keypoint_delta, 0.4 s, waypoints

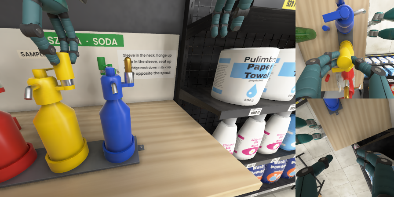R 190 -65 298, -1 100 0, 17 0 98, 59, tips 0 -39 145, 12 38 147, -12 37 147. L -196 2 256, 0 100 0, 7 0 -100, 25, tips 0 22 144, 12 -19 145, -12 -22 146. Base. Camera 301, 0 37 93, 100 0 0

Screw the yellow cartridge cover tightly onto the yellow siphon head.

R500500500498499496500499505t500500500i500499500m500500500 L498502500478500522522500479t500478491i500515495m500519493 B500500500
